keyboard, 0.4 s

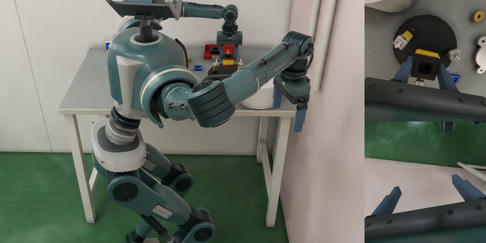R 275 662 970, 0 100 0, -29 0 96, 110. L 192 869 1744, 0 100 0, -100 0 6, 49. Base. Camera 977, -1 57 82, 100 2 0

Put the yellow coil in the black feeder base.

L> f9 s1 x9
